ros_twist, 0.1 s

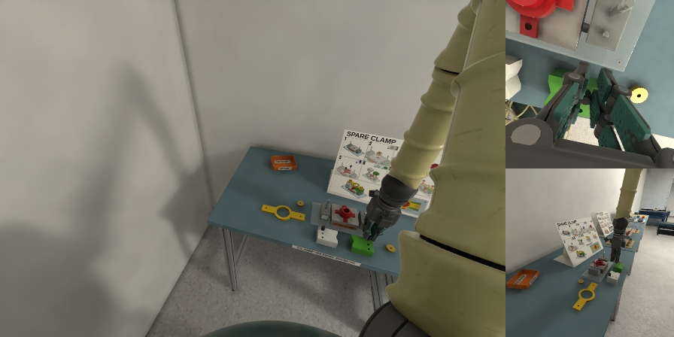R 352 -588 62, 1 0 -100, -65 -76 0, 13. Base. Camera 129 -34 698, 72 -30 -63, -39 -92 0

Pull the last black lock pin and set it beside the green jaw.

twist: {linear: {x: 0.000, y: -0.006, z: -0.015}, angular: {x: 0.00, y: 0.00, z: 0.00}}
gripper: {position: 0.008}
cmd_vel: {linear: {x: 0.000, y: 0.000}, angular: {z: 0.00}}
